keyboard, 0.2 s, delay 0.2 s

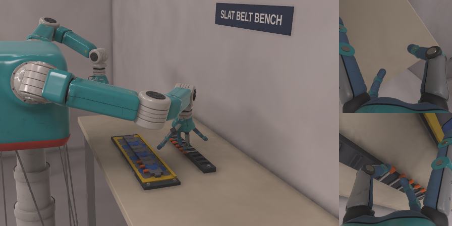R 65 532 1357, 1 98 18, -35 -17 92, 28, tips 0 -20 123, 93 0 111, 0 21 123, -95 0 110. L -316 480 1776, 1 100 0, -93 1 -36, 62, tips 0 37 123, 97 0 108, 0 -38 123, -96 0 108. Base. Camera 586, 1 29 96, 100 -3 0

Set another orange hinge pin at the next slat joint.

R> f1 w1
